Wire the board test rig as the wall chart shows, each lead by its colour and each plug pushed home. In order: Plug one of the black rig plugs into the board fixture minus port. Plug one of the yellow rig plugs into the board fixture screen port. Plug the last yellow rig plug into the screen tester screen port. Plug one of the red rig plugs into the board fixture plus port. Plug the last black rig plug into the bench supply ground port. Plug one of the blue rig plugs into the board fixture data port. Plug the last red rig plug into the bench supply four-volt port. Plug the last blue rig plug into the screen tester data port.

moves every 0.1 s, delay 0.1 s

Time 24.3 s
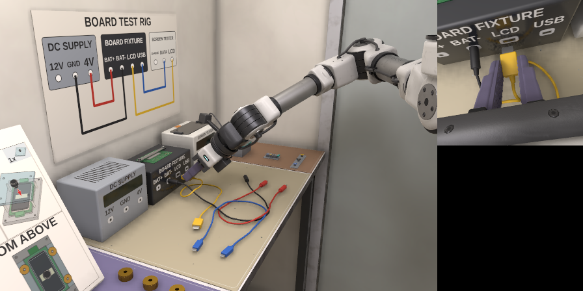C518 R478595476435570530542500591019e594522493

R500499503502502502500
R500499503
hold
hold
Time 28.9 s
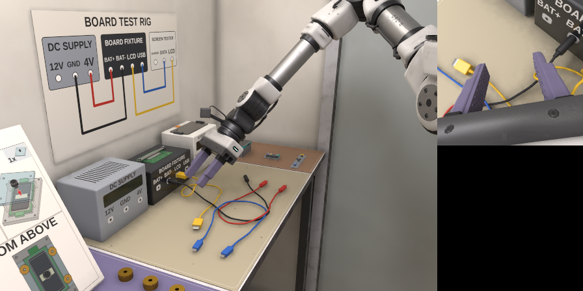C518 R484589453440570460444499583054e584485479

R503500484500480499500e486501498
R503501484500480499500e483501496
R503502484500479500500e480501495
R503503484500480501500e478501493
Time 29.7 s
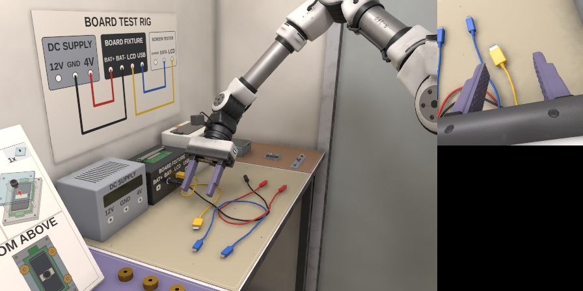C518 R486591440472570434408499538054e567486474

R504506485500481500500e473501486
R503505487500484500500e476501487
R502503492500489499500e484501491
Re493500495
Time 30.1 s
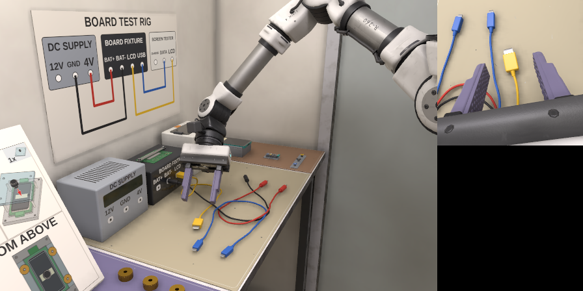C518 R488593434488570430401499516054e557486469

hold
hold
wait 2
R500500499500500500476
hold
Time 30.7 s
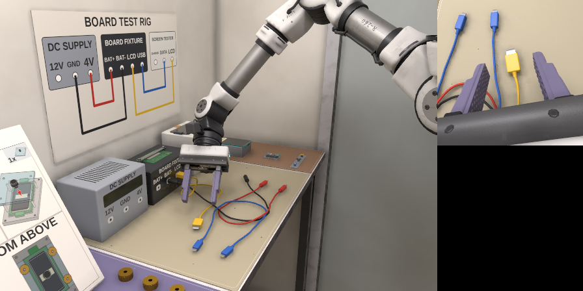C518 R488593434488570430401499516054e557486468

R500500500
hold
hold
hold
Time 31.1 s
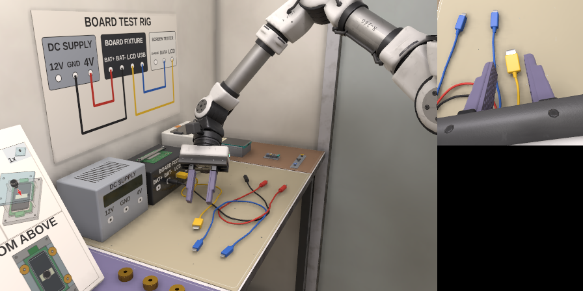C518 R488593434489570430401499516030e557486468

R500502499
R500508495501500500500
R499515491
R499518490501500501500
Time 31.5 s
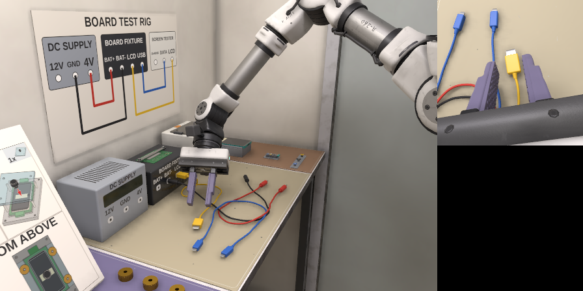C518 R488596432489571430401499515030e555488469

R499518493
R499515495500501501500
R499512497
R500507499
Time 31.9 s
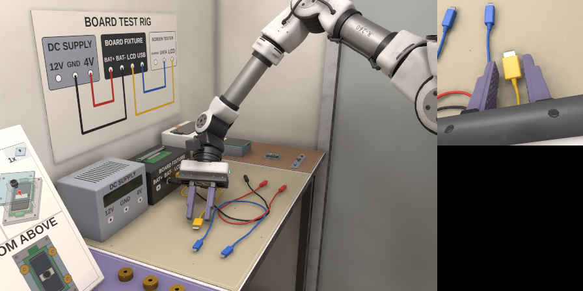C518 R487603430487571431401498516030e553492470

hold
hold
R500500500500500500470
hold
hold
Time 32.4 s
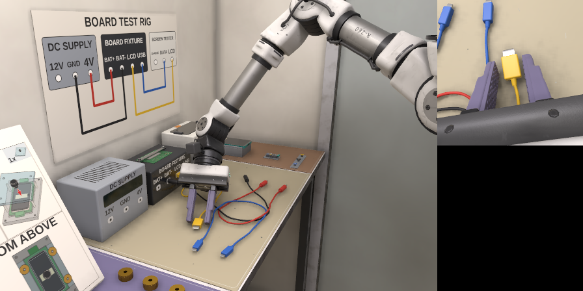C518 R487604430487571431401498516030e553492470

hold
hold
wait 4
R500498501
R501489504500502500500
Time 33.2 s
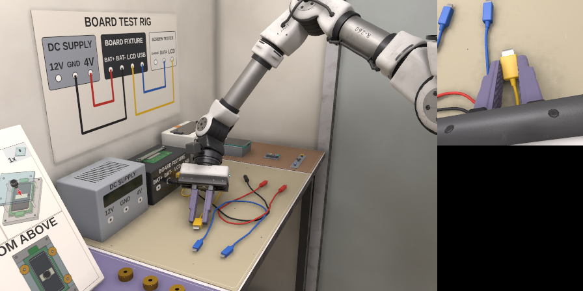C518 R487604430487571431401498516019e553492470

R502479509499505500500
R504476517498511500500e525485507
R506479524497517500500e537490516
R506484528496520501500e540494517
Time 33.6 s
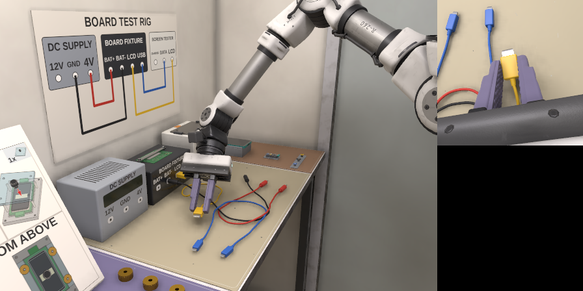C518 R488596435479570431404498527019e563487473

R506487528496520502500e538496515
R506492527497520501500e535499513
R507496527497520501500
R507499528498520502500
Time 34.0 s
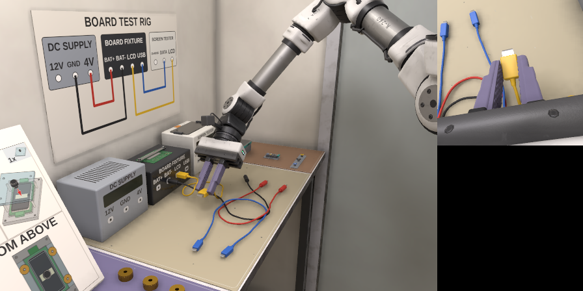C518 R491591447459566437416499554019e578486478

R506500529498520502500
R506499528498519502500
R507499528498519502500
R507500528498520502500
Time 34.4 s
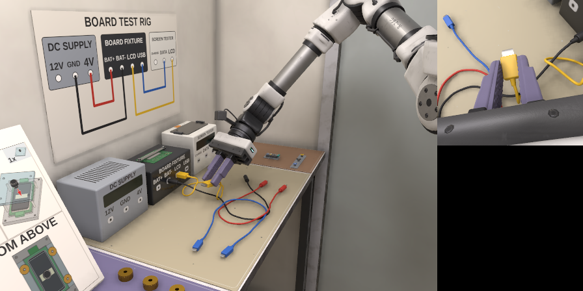C518 R494590458441563449434499575019e591487482

R507500528498520503500
R507500529499520503500
R507499530499520502500
R508499533500520500500
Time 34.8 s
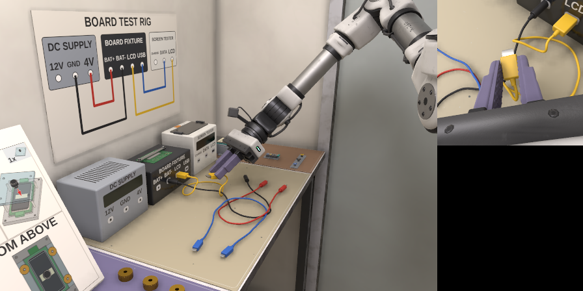C518 R496590470427559467458499591019e605492485

R509500535500520499500
R509500539501520498500
R510500541501520497500
R510499543500520495500
